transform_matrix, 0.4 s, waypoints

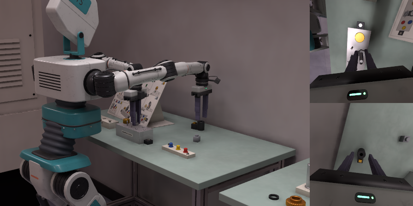R 648 -289 893, 0 0 -100, -99 -10 0, 58. L 326 -131 897, 0 0 -100, 99 15 0, 26. Base. Camera -1121 -1632 1462, 71 67 -22, 69 -73 0
right matrix: 0.101 -0.995 -0.003 0.648 -0.995 -0.101 -0.004 -0.289 0.003 0.003 -1.000 0.893; gripper: 0.058
left matrix: -0.151 0.989 -0.003 0.326 0.989 0.151 0.003 -0.131 0.003 -0.002 -1.000 0.897; gripper: 0.026
base: 0.000 0.000 0.000

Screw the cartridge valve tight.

right matrix: 0.086 -0.996 -0.002 0.648 -0.996 -0.086 -0.001 -0.290 0.001 0.002 -1.000 0.893
left matrix: -0.146 0.989 0.002 0.326 0.989 0.146 -0.003 -0.132 -0.003 0.002 -1.000 0.897; gripper: 0.037
